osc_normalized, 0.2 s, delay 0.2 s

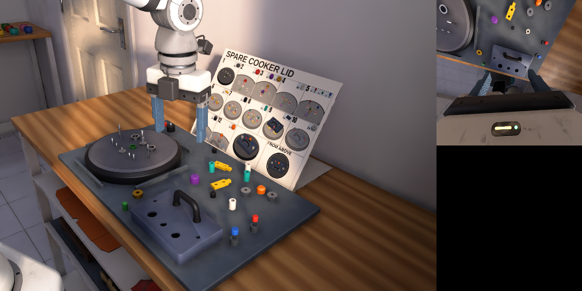R 426 -173 237, 0 -1 -100, 2 -100 1, 82. Base. Camera -113 -517 557, 79 38 -48, 45 -89 3

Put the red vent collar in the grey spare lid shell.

[0.259, 0.199, -0.098, 0.005, -0.007, 0.036, 0.36, 0.000, 0.000, 0.000]
